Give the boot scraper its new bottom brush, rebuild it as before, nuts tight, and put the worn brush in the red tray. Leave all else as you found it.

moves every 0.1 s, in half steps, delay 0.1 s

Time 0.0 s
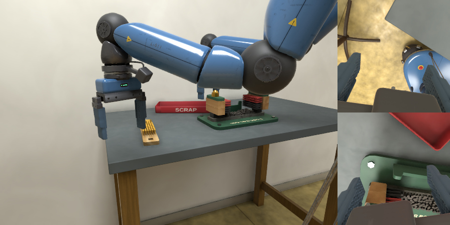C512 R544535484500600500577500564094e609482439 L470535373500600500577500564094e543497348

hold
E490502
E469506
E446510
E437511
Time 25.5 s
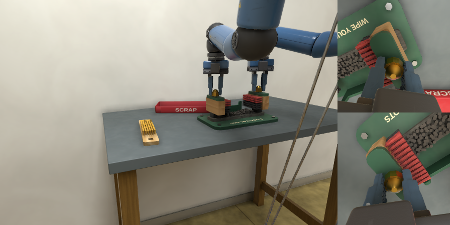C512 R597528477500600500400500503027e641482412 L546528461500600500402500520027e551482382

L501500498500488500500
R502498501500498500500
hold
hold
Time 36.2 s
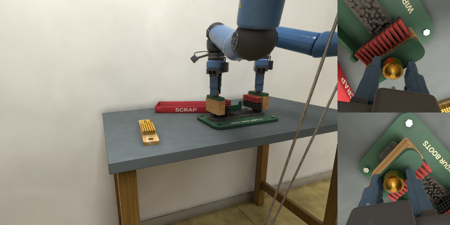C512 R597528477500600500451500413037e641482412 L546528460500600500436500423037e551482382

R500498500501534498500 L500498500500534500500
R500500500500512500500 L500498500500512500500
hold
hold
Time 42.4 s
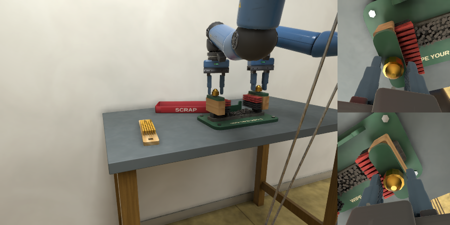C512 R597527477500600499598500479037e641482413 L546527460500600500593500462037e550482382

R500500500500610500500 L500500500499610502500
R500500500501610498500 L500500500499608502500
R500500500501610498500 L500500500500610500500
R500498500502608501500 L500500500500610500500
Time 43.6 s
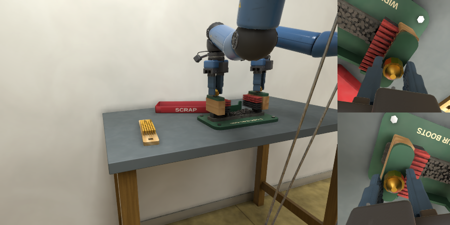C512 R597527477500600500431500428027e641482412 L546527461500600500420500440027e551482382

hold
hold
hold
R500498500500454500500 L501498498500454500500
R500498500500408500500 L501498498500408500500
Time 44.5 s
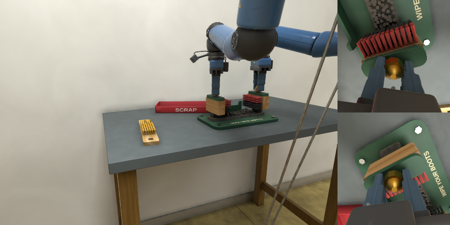C512 R597527478501600500521500402027e641482412 L546527461500600500504500400027e551482382

R499498497500390500500 L501498498500390500500
R499498497498392499500 L501498498500392500500
R499498497498392499500 L501498498500392500500
R501498498497390501500 L500496500500390500500
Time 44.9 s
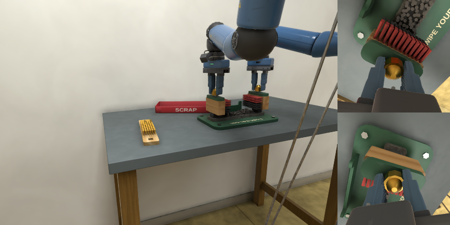C512 R597527478501600500586499449027e641482413 L546527461500600500576500435027e551482382

R501498498499390502500 L501496498500390500500
R501498498500390500500 L501498498500390500500
R501498498500390500500 L501498498500390500500
R501498496498390499500 L501498498500390500500
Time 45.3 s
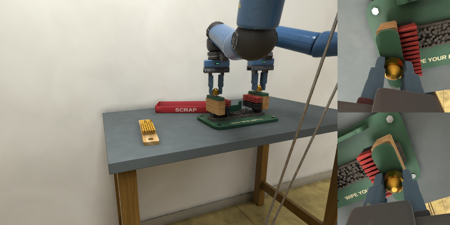C512 R597527478500600500595500531027e641482412 L546527461500600500599500514027e551482382

R501496496500390500500 L501498498500390500500
R501498496500390500500 L501498498500392500500
R501498498501392498500 L501498498500392500500
R501498498501392498500 L501498498500390500500
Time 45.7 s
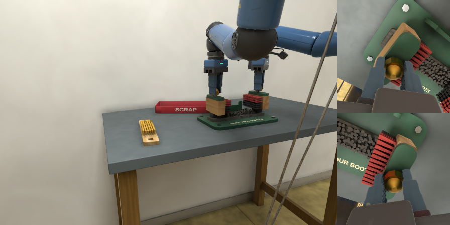C512 R597527478500600500541500591027e641482412 L546527461500600500557500582027e551482382

R501498498498390499500 L501498498500390500500
R503498499498390499500 L501498498500390500500
R503498499500390500500 L500498500500390500500
R501496498500390500500 L501496498500390500500
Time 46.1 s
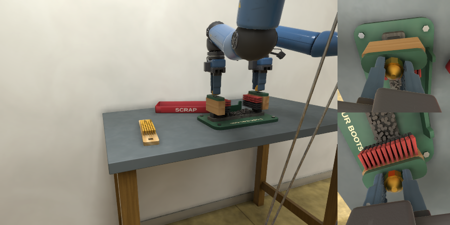C512 R597527478500600500460500592027e641482413 L546527461500600500476500597027e551482382

R501496498500390500500 L501496498500390500500
R503498499500390500500 L500498500500390500500
R502498501500390500500 L500498500500390500500
R500498500500398500500 L500498500500398500500
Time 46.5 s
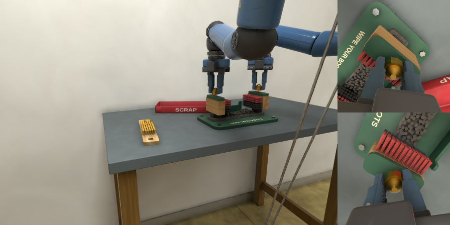C512 R597526477500600500409500541027e641482413 L546526461500600500417500556027e550482382

R498498499500430500500 L500500500500430500500
R500500500500466500500 L500500500500466500500
R500500500500488500500
L501498498500498500500
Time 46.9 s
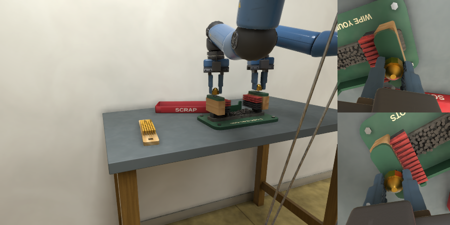C512 R597526477501600500400501498027e641482413 L546526461500600500401500515027e550482382

hold
hold
R501494498 L500496500
R501492498500508500500 L500492500500508500500
R500494500500546500500 L500494500502546501500
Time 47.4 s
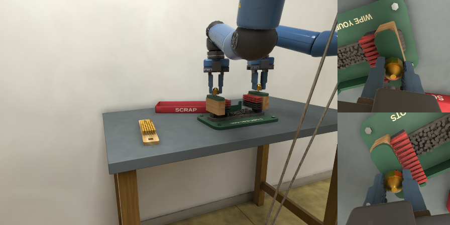C512 R597526477501600500400501498027e641482413 L546526461500600500401500516027e550482382

R500498500500588500500 L500498500502588501500
R500500500500606500500 L501498498499606502500
R500500500502610501500 L500498500499608502500
R500498500502608501500 L500498500500608500500
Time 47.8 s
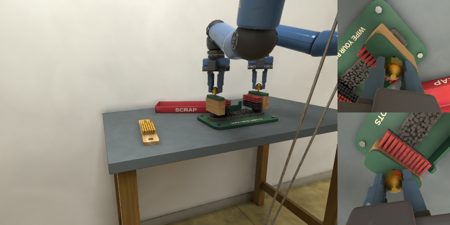C512 R597526477500600499414501551027e641482413 L546525460500600500424500565027e551482382

R501496498500600500500 L500498500500600500500
R501484496500566500500 L499490497500564500500
R508472490500532500500 L492482491500526500500
R522470465500524500500 L472484471500514500500
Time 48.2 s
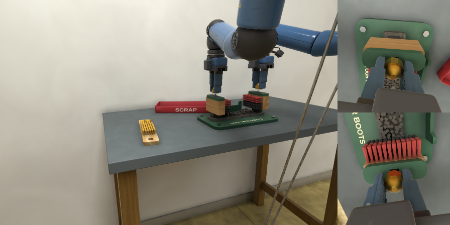C512 R597523477500600500468500595027e641482412 L545524460500600501484499599027e550482382

R539476441500528500500 L451492452498518499500
R550490426498532499500 L436502438500524500500
R552506421498536499500 L430510432500526500500
R548524428500536500500 L429520429499528502500
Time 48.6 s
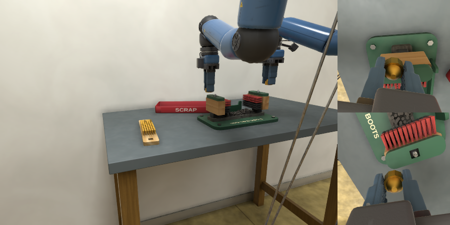C512 R604520466500600500487500599027e647484403 L536523451500600500496500600027e549484375

R540540440500536500500 L430528434499530502500
R533556454498536499500 L434542440499532502500
R525568464498536499500 L440558446497534501500
R520578473500536500500 L450574455497534501500
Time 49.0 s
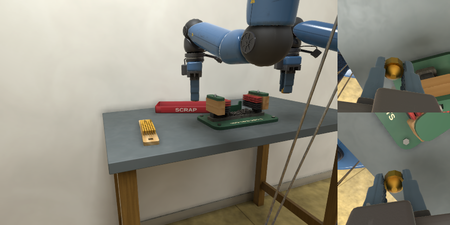C512 R614530452500600499518501598027e659484386 L519531435500600500523500597027e550485362

R515584480500534500500 L461582466499532502500
R509588486500532500500 L474586476500530500500
R505584491500530500500 L487584487500526500500
R504564495500520500500 L495562496501516503500
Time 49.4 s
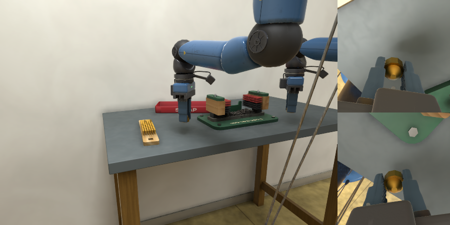C512 R617549447500600499543501590027e662484382 L512549428501600499545500589027e551485360

R500538500502510501515 L498536499501506503515
R500516500 L501516498500502500500
hold
hold
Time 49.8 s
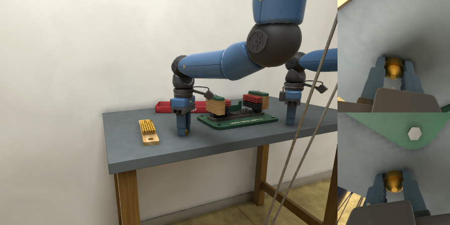C512 R617557447500600500550500587039e662484382 L511557428500600500550501587027e551485360

hold
hold
hold
hold
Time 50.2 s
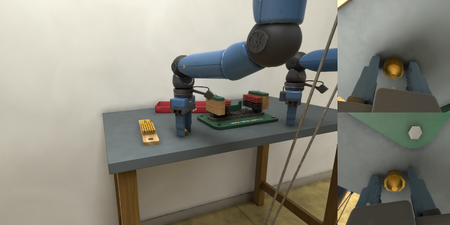C512 R617557447500600500550500587042e662484382 L511557428500600500550500587042e551485360

R500484500 L500482500
R500466500500502500500 L502462501500502500500
R499440502500510500500 L505434504500510500500
R496418505500520500500 L509412510500520500500
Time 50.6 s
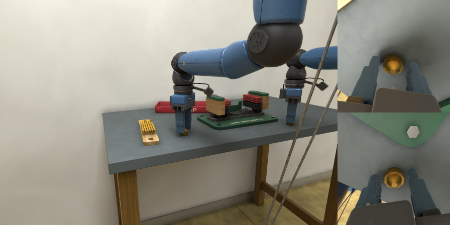C512 R617551447500600500551500586042e662484382 L512551428500600500551500586042e552485359

R491412514498528499500 L523408520500530500500
R483418526498532499507 L537416534500536500507
R474430538500534500500 L551432549500538500500
R469442547500534500500 L560446560500536500500
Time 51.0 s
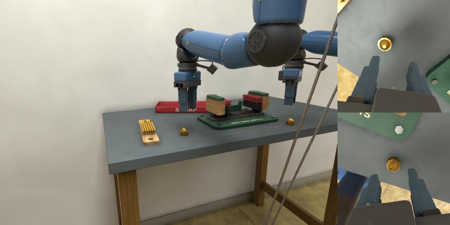C512 R614533451500600500568500573042e658485387 L518532434499600500570500572042e550485362

R461456559500534500500 L568460567499534497500
R456468567498536499500 L573472571499534497500
R449482576500534500500 L577484573501532498500
R446494577500532500500 L575494570501530498500
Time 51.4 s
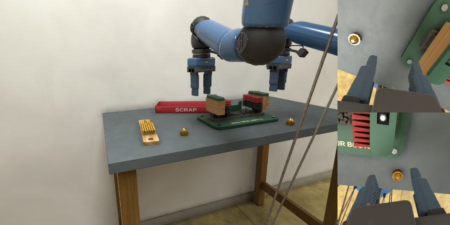C512 R605524465500600499585500552049e648484403 L533524449499600500586500551049e549484374

R455512565500530500500 L562512559500528500500
R469528549500526500500 L546528545500524500500
R483534524502516501500 L526534524501516498500
R496530505502506501500 L508532507
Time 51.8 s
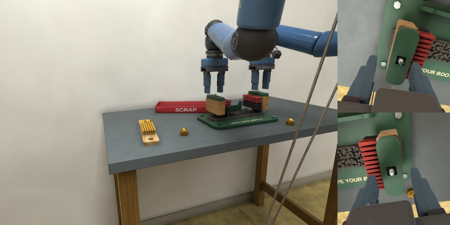C512 R597528478500600499594500533049e641482413 L545527461499600499594501533049e551482382

R501520496 L501522498503502499500
hold
L501500498
R500500500500500500473 L500500500500500500473
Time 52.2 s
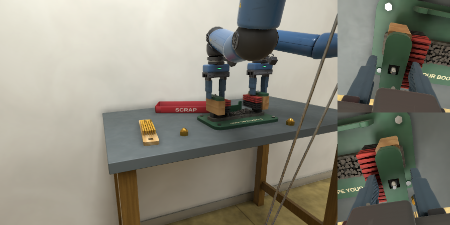C512 R597532478500600500595500532049e641482412 L546531460500600500595500531049e551482381

hold
hold
L500498500
hold
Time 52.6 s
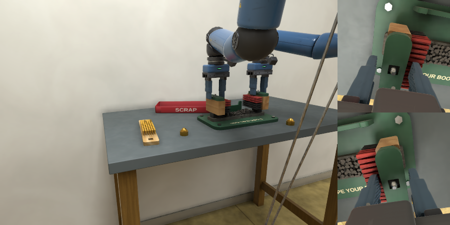C512 R597532478500600500595500532033e641482412 L546531461500600500595500531042e551482381

hold
hold
hold
R500484500 L501488498
